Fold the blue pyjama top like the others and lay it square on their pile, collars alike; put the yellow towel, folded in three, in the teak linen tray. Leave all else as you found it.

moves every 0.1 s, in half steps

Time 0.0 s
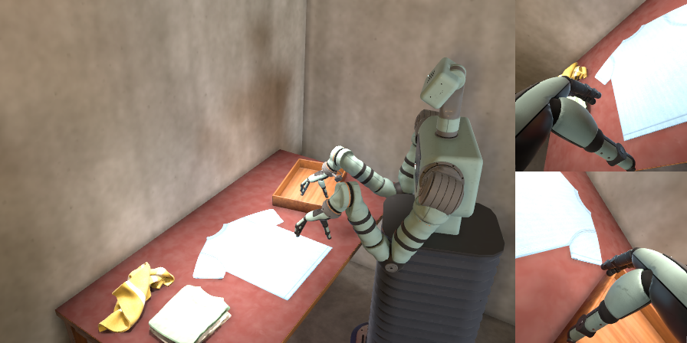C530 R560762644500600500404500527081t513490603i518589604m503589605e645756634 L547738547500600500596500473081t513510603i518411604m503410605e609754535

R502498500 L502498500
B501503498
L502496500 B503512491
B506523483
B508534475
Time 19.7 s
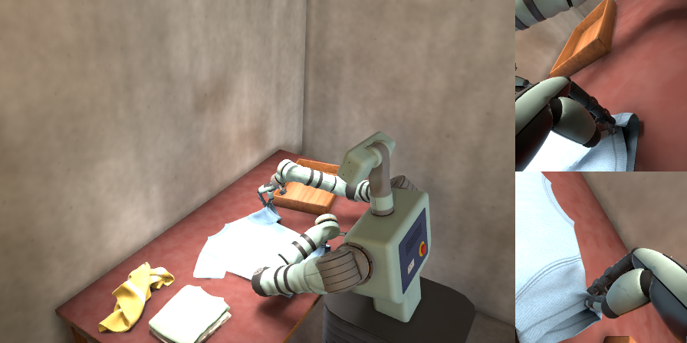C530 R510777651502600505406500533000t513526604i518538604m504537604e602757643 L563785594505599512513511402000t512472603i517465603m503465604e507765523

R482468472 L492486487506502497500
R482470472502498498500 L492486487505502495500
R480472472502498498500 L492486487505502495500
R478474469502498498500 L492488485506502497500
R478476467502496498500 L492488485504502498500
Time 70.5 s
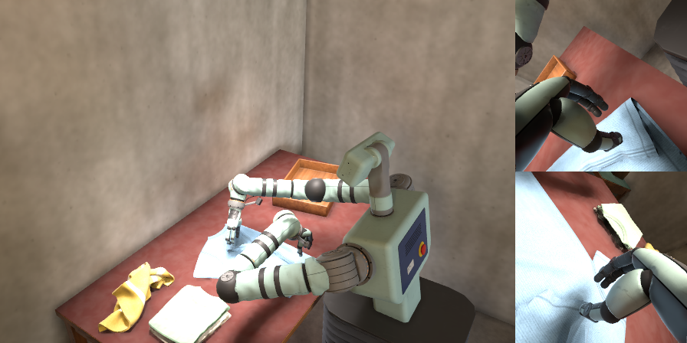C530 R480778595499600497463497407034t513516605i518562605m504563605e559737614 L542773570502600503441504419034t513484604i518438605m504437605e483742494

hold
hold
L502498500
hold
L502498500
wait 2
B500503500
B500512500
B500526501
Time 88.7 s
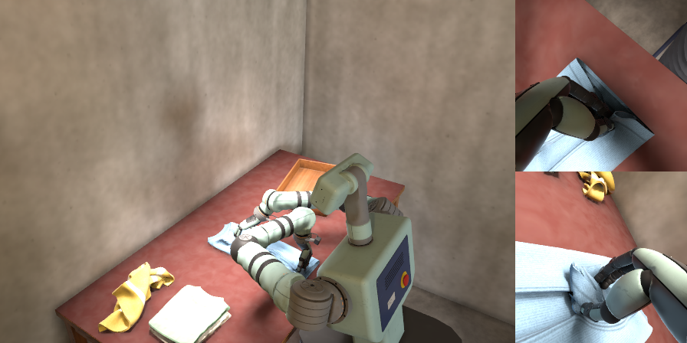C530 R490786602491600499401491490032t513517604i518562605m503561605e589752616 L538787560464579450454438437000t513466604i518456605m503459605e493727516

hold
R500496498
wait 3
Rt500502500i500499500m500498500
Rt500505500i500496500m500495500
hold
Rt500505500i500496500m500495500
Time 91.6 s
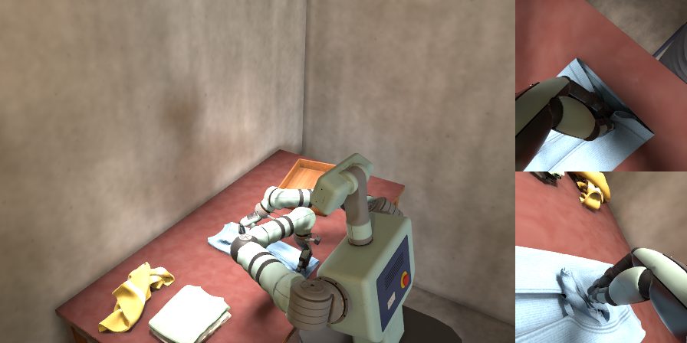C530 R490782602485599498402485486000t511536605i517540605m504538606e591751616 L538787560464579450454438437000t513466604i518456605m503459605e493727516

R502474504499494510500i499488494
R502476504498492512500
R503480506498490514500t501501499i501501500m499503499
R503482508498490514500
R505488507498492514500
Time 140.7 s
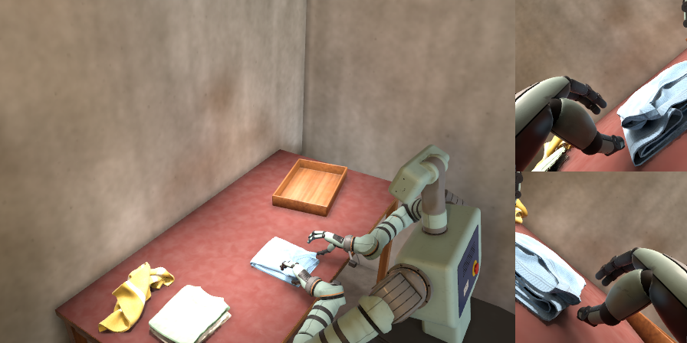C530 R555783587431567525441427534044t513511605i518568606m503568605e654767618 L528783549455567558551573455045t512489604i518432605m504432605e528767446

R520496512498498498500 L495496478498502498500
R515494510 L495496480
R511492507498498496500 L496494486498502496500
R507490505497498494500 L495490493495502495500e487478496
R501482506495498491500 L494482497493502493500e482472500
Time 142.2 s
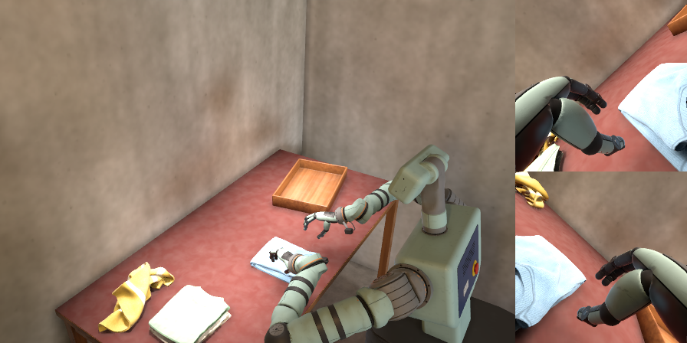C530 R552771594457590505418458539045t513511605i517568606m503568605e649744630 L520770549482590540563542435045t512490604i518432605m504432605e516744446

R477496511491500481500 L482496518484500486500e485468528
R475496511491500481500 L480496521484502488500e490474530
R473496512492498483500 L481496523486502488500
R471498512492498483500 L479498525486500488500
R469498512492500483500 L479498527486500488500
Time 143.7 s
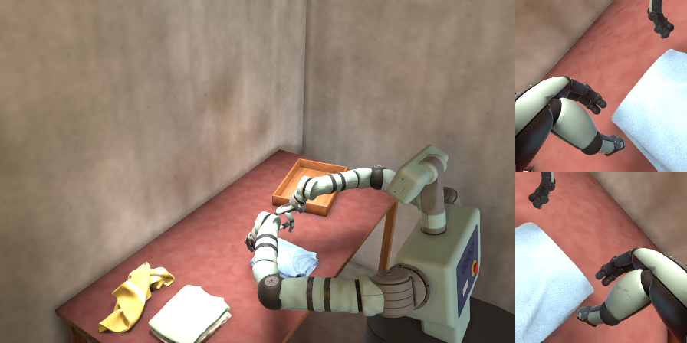C530 R525774604502599484409509541045t513511605i517568606m503568605e618731623 L501774571516599503567492426045t512490604i518432605m504432605e513731476

R469502510495500491500 L481502525491502493500
R471504510497500490500 L485504524493500493500
R475504507497500492500 L485502524493500495500
R479502507497500494500 L486502520496500497500
R488498504 L493500511498500498500
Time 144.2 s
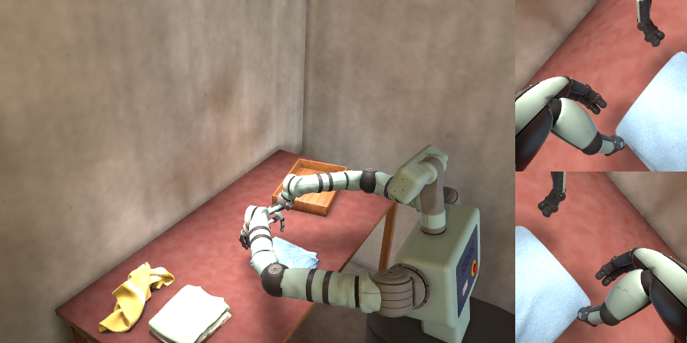C530 R517775606510597480410518540045t513511605i517568606m503568605e609731617 L497775578522597497566483427045t512490604i518432605m504432605e515731487

hold
R502496498
hold
hold
hold
R502504498 L504504499
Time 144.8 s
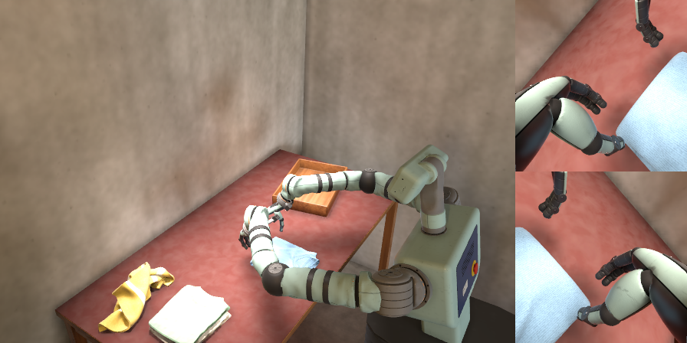C530 R517775606510598481410517540045t513511605i517568606m503568605e608731617 L497775578522598497566483427045t512490604i518432605m504432605e516731488

R502510498 L506510499
R502514498502500500500 L506512499
R503516496 L506514499
R503518494502500498500 L506518499
R501518496 L506520499500502500500
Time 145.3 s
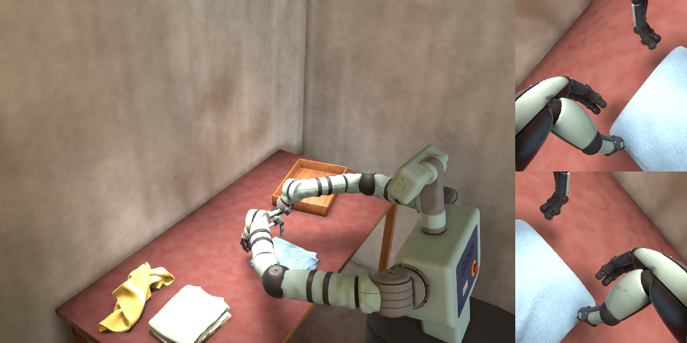C530 R517780606511598482410517540045t513511605i517568606m503568605e608733616 L498780578522598497566483427045t512490604i518432605m504432605e516733488

R501518496502502500500 L506520499
R503520496 L504518499
R503518496502500500500 L504516499
R504516498 L506516497
R504514498502500500500 L504516498
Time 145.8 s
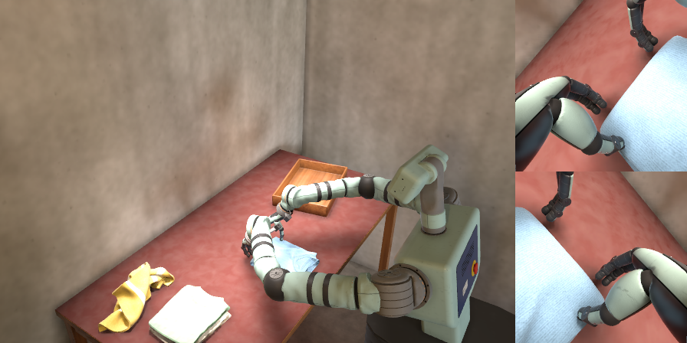C530 R517786605511598483410517541045t513511605i517568606m503568605e608736615 L498785578522597496565483426045t512490604i518432605m504432605e517736489

R504512498 L502512498
R504510498 L504510498
R502508498 L504508498
R502506498 L504506498
R504504498 L504504498
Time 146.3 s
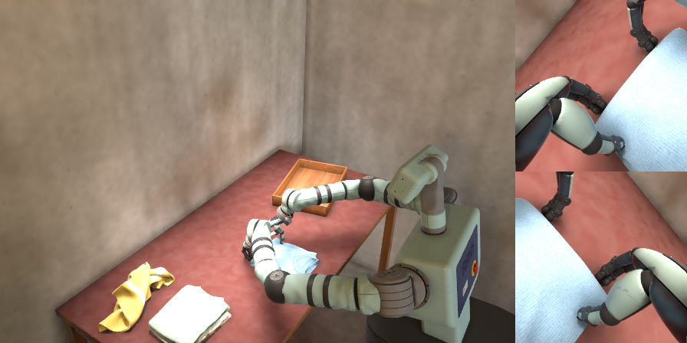C530 R518790605511598483410517541045t513511605i517568606m503568605e608738614 L499789578522597496565483426045t512490604i518432605m504432605e518738489

hold
L502498498
Rt499500500
hold
Rt499499500
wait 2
R504498498498502498500t500505500i500496500m500495500 L504498498500500498500t500494500i500504500m500504500
R505498495496502497500t500510500i500490500m500490500 L505498495499498494500i500510500m500510500
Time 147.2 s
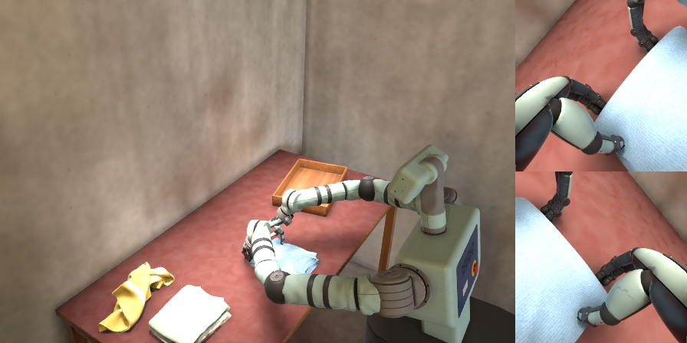C530 R518790605512598482411518542042t513512605i517567606m504567605e608738614 L499790578523597496565482426041t513488604i518434605m504433605e518739489

R507500495494502497500t500504500i500498500m500498500 L507498493499496492500t500494500i500505500
R509500495492504497500t501513498i500492498m500495499 L507498493499496492500t500495500i500505500m500505500
R509498495491504495500t502523494i500486496m500492498 L507498493497496492500t500496500i500503500m500503500
R507500495494502497500t503528491i500481495m500489497 L507498493497496494500t500496500
Rm500491498
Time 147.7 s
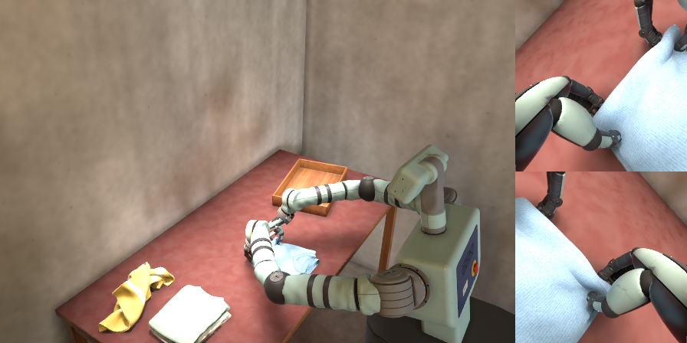C530 R520790604514596476412524542007t514533601i518551603m504555603e608738615 L501790577530595496566476429027t513481604i518441605m504442605e517739488

R504498498t501511496m500494499 Lt501487497i500509498m500505499
Rt500503500i499496500m500498501 Lt501483495i500512497m500507498
Rt499496502i500500501m500500502 Lt501490497i500507498m500505499
Rt499495502i500501501 Lt500497500i500502500
Ri500500501 Lt500502501i500499501
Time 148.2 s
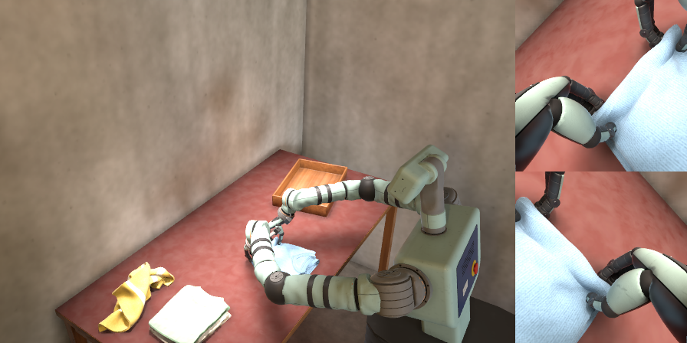C530 R520790604514596476413524542011t514530603i518552604m503554605e608738615 L501790576530595496566476429011t513471602i518448604m504447604e517739488

Rm500499500 Lt500503502i500499501m500500501
R504496498500500498500t499500501i500498500 Lt500502501m500501501
R504496498498500498500t500504499i500495498m500497499 L504498498500500498500t500495499i500505499m500503500
R504498498498500496500t500508498i500493498m500496499 L505498495497500494500t501487496i499510497m500506498
R505498495495500495500t500508497 L505498495495500495500t501483494i499512496m500507497
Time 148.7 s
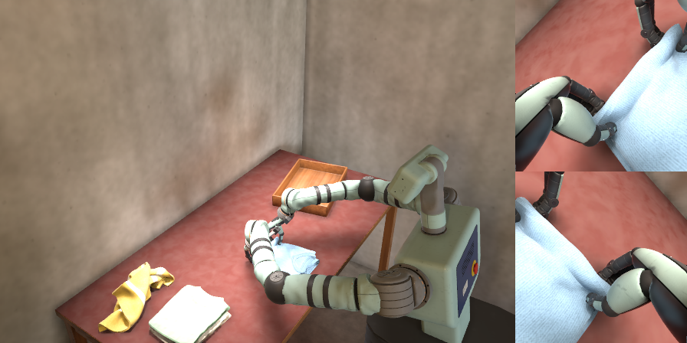C530 R520790603517595474413527542007t513531603i518550604m503551604e608738614 L501790576532594494566473430007t514470603i517451604m504450604e518739489

R507498495495500493500 L505498495495500493500i499511496m500507497
R506498497495500493500m500497499 L506498497495500493500t502483493i500511496m500506498
R505498495495500495500 L505498495495498495500t502481491i500512495m500506498
Rt501507498i499494498 Lt502480491i500513495m500506498
Rt500506498 L504498498t502479491i499513495m500507498
Rt501509498i499493498m500497499
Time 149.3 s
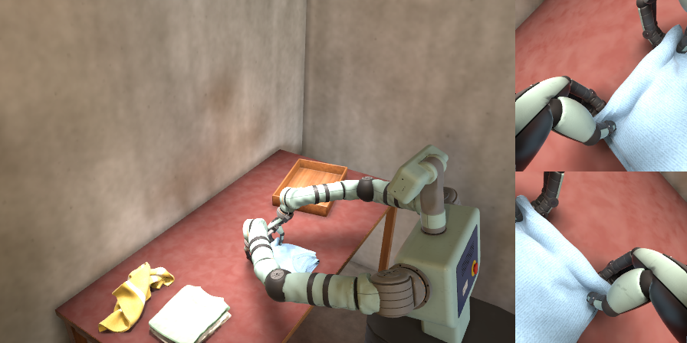C530 R521790603521593471415532541006t513532603i517550604m503551604e606738613 L502790576537593492565468431004t514469603i518453604m503453604e518738490

Rt501512496i500491497m500495499 Lt502478490i498514494m501507497
Rt502514494i500489496m500494498 Li499515494m501508497
Rt502517493i500487495m501493498
Rt502519491i499485494m501492497
Rt502520491i499485494 Lt502477490m500508497
Rt502521490i499485493m500492496 Lt501476489
hold
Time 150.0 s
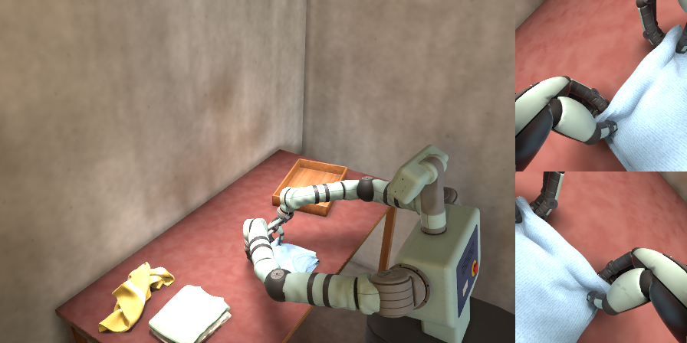C530 R521790603521593471415532541004t514533603i519549605m504550605e606738613 L502790576537593491565468431003t515470604i522455604m504453605e518738490

Rm500491497 Lm500508496
Ri497485494
hold
R504492498t502522490 L504494498
R505486495502500500500i499484493m501491496 L503486496502502500500
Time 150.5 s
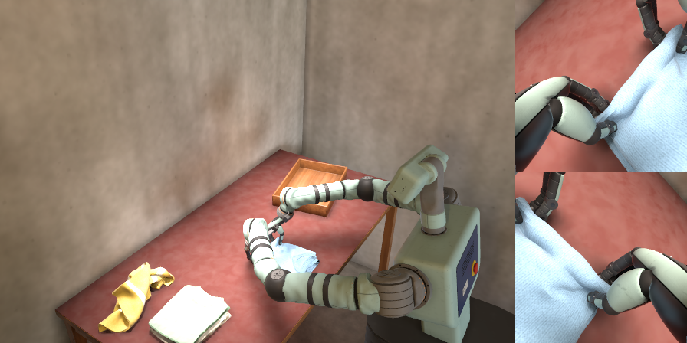C530 R521790602521593471415532541003t513533603i517548605m503549605e607737614 L502790576537593491565468431003t515470604i522455604m503454604e518738490

R507480495504500499500t503521490 L505480495
R507478495506500499500t501514494i500489496m500494497 L505478495502502502500
R507476495506498501500t501509497i501492498m500496498 L505476495504502501500
R507474495504498501500 L505474495
R505472495504498499500 L505472495504500499500e496484497
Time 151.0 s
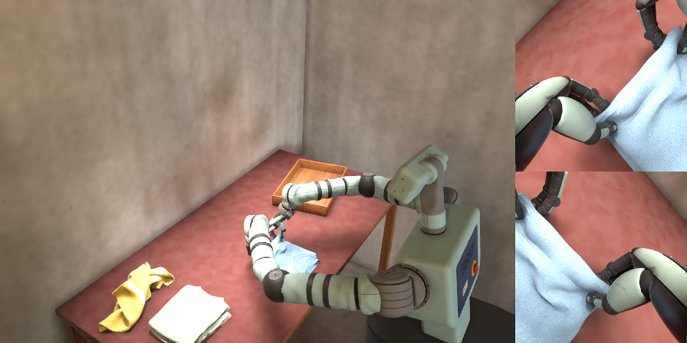C530 R522785602521595475414530541004t513532604i518548605m504549605e608734615 L503785575536593493564470429003t515470604i522455604m503454604e516736488

R504472498506498499500i499492497 L503472496504502499500
R503472496506498501500 L503472496504502501500
R503472496506498501500 L503472496504500501500
R499470496504496501500 L501470494504496501500
R494470497502492504500t501511496 L499470492502494502500
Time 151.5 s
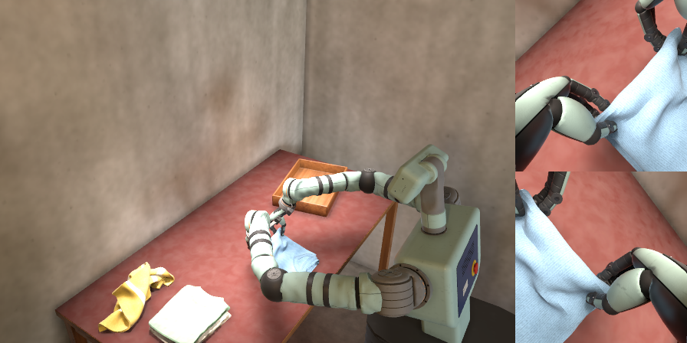C530 R522777601520596481412527540005t513531604i518548605m504549605e607730616 L503777574535594498565474429003t515470604i522455604m503454604e515732484

R489470495502490504500 L499470490502492502500
R487472492502490504500 L496470486502490502500
R483474490501490504500 L494474483502492504500
R481476492501492504500 L492478483504492503500
R481480492502490504500 L492482485502490502500
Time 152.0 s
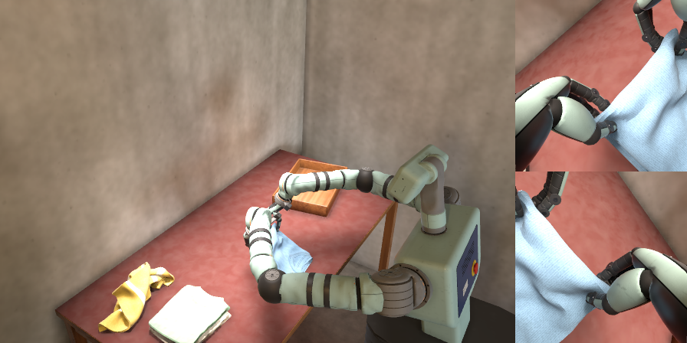C530 R517771599519597484408523532004t513532604i518548605m504549605e604728614 L501771570533595503572478434003t514470604i522455604m503454604e513728479

R481484492502488502500 L490484485500488500500
R479486495500488502500 L490486487500488500500
R477488495500488502500 L488486487500488502500
R475488495500488502500 L489488489500488502500
R473488493500488502500 L489488489502490502500
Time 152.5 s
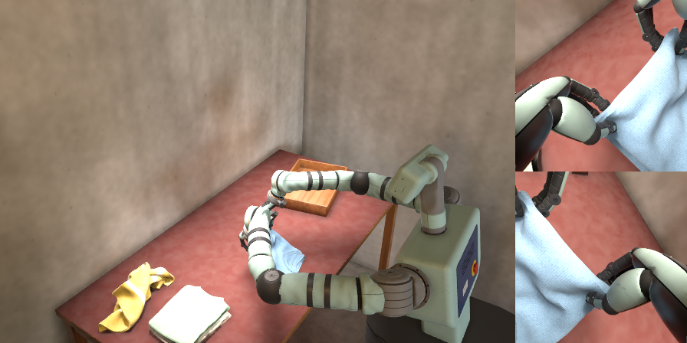C530 R511768598520597487405522522004t514532604i518548605m504549605e598726608 L498768568531595507578478442003t514470603i522455604m503453605e512726476

R475490493500490502500t500512496m500495498 L487490490502490502500
R475492495500490502500t501515495i500490496m500494498 L485492490500490500500
R477492497502490502500 L487492492500492500500
R479494497502492502500 L489494493500492502500m501509496
R481494496500494502500 L491494493500492502500
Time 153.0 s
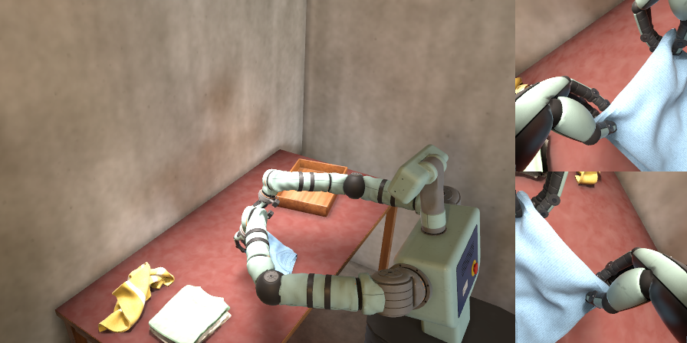C530 R502767597520597489403522512004t514532604i519548605m504549605e591724599 L493767565530595510584479450003t514469603i522455604m503453605e512725475

R483496496500494502500t500512496i499491497m500495498 L491494493500494500500
R492496497t500511496i498492497 L495496495500496500500t502475489
Rt500514495i498490496m500494497
Rt500511496i499491497m500495498 Li495514494
hold
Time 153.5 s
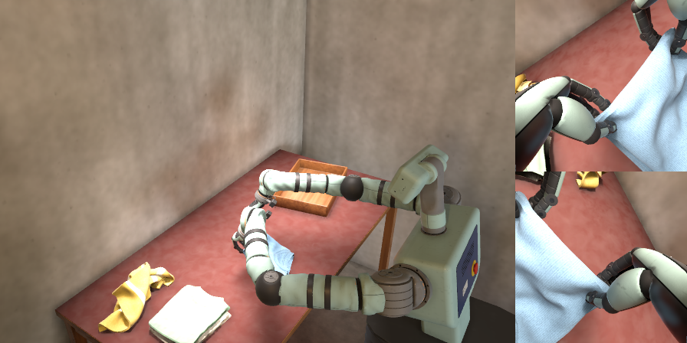C530 R500767597520597489403521510004t514532604i518549606m503548605e588723593 L492767565530595511585479452003t514470604i524456604m503453605e511725474

hold
Lt502474488m501510495
R508498497t500512496
R510498497 L504496501
R510496497
L504496499
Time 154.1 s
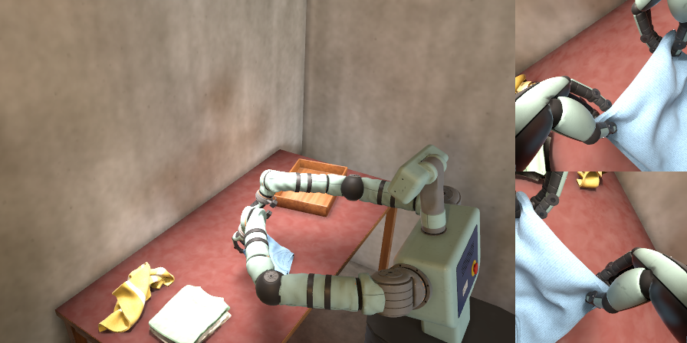C530 R501767596520597489403521510004t514532604i518548606m503548606e588723595 L492767565530595511585479452003t513470604i524456604m502453605e512725474

R506496499500498500500
hold
hold
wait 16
Rt500511496i499492497 Lt502476490i493511495m502509496
Rt500510497 Lt502478491i493510495
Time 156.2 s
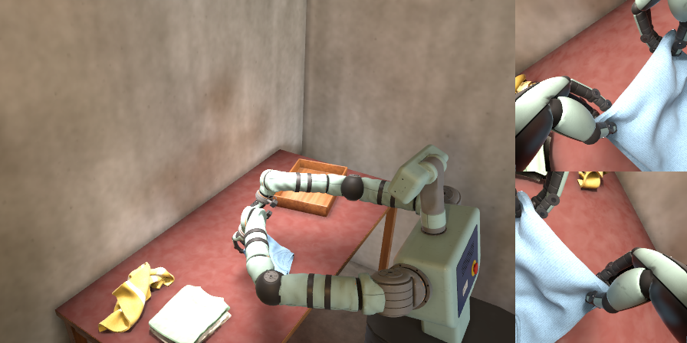C530 R501767597520597490403521510004t514532604i518548606m503548606e588723594 L492767565530595511585479452003t513470604i523456605m502453605e512725474

Rt500509497i499493497 Lt502480492i494510496m502508497
Rm501496498 Lt502481493
Rt499508497
Ri500493498 Lt502482493
hold
Ri500494498
R508496501 L504496501
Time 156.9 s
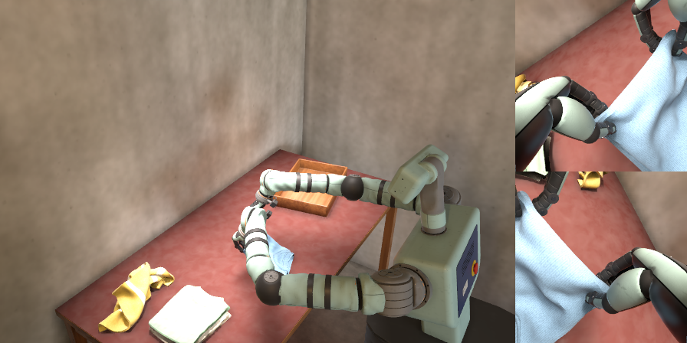C530 R501767597520597490403521510005t514531604i518548606m504548605e588723594 L492767565530595511585479452003t512470604i518454605m504454606e512725474

R510496503500502500500 L508496503t502482494 B501501501
R515496506 L511496507500502500500i499511496 B502502503
R519496508 L513498508 B502503504
R521498509500502500500t499508498 L518498512500502500500 B503504505
R526496513i499493498 L522496513 B504505506
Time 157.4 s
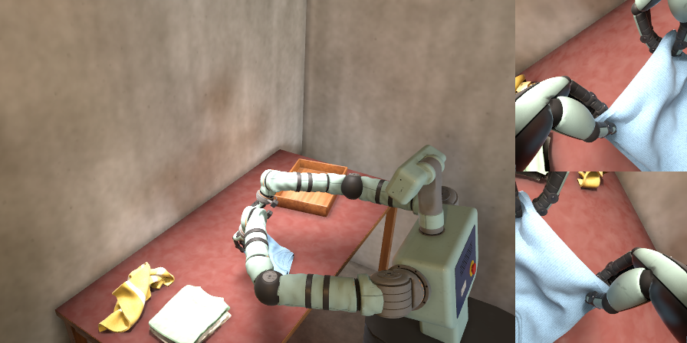C530 R501767597520597490403521510005t514531604i518549606m504548605e589725599 L493767565530595511585479452003t512470605i517454606m504454606e511725474

R528496516500502500500i499494498 L524496517500502500500 B505505507
R533496518500504500500 L527496519500504500500 B505506508
R537498521498504500500 L529496522500504500500 B506507509
R539496523498504500500t500509497i500493498e531500534 L533496524500504500500 B507508509
R540496525500504500500t500511496i500492497m500495498 L536498526500504500500 B507509510
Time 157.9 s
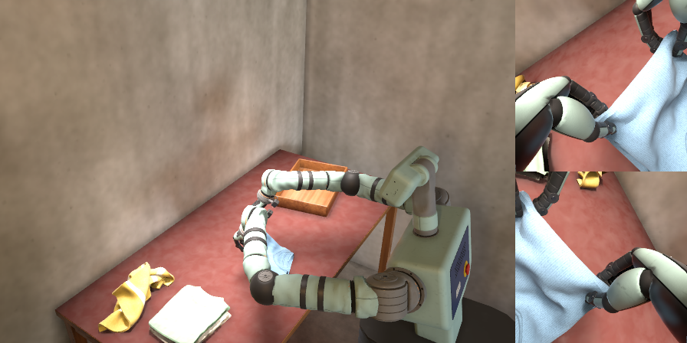C530 R502767597519598489403520510005t514531605i518549606m504548605e589726607 L493767566530595511585479451003t512470605i517454606m504454606e508725474

R544496527500504500500t500513496i499491497 L538498525500506500500 B508509512
R548496526500506498500t500514495i499489496m500494498 L540496527502506500500 B509510513
R548496530500506498500t500515494m500494497 L543496533502506500500 B509510513
R549498532500506500500t500516493i499488495m500493497 L545496533500506500500 B509511513
R553496534500506500500 L547496534500506500500 B509511514
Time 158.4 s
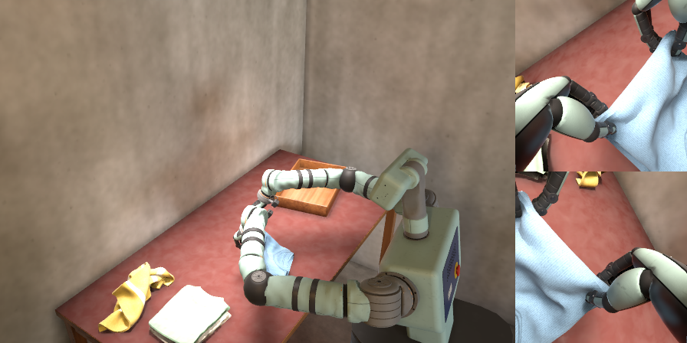C530 R502767597519598490403520511004t514532604i517548606m504548606e589727614 L493767566530595511585479451003t512470605i517454606m504454606e504725474

R555496533500506498500 L547496534500506500500 B510512515
R557496535500506498500 L549496536500506500500 B510512515
R557496535498506500500 L549498536500506500500 B510512515
R559496535498506500500 L551498536500506500500 B511513516
R559496537500506498500 L551496538502506500500 B511513516
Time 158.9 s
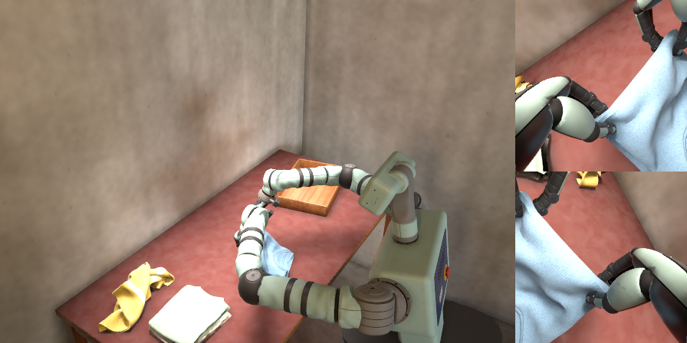C530 R503767598519598489403520511004t514532604i517548605m503548606e589726619 L494767566530595510585479451003t512470605i517454606m504454606e500724474

R557496535500506498500 L551496536502506500500 B511512516
R557496535500506498500 L551496536500506500500 B511513516
R557496537500506498500 L551496538500506500500 B511513516
R557496535500506500500 L551496536502506500500 B510512516
R557496533500506500500 L549496534502506500500 B510512516
